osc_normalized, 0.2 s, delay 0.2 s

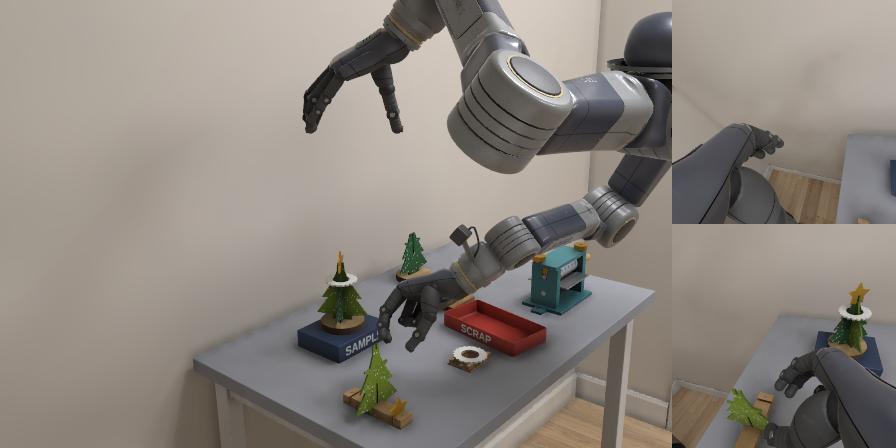R 438 233 110, 12 63 -77, 98 -18 1, 36, tips 15 21 125, 24 73 126, 6 73 126, -10 40 66, -21 39 60. L 461 309 472, 14 -8 -99, -86 -51 -8, 96, tips 15 12 123, 21 -106 124, 4 -106 125, -13 -107 122, -28 -104 102. Base. Camera -92 1168 652, 54 -78 -31, -83 -56 -4

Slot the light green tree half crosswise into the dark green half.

[0.006, 0.032, -0.036, -0.004, 0.015, -0.001, 0.52, -0.001, 0.051, 0.000, 0.000, -0.044, 0.000, 0.000, -0.038, 0.000, 0.000, 0.000, 0.000, 0.000, 0.000, 0.000, 0.000, 0.000, 0.000, 0.000, 0.000, 0.000, -1.00, 0.000, 0.000, 0.000, 0.000, 0.000, 0.000, 0.000, 0.000, 0.000, 0.000, 0.000, 0.000, 0.000, 0.000, 0.000, 0.000, 0.000, 0.000]
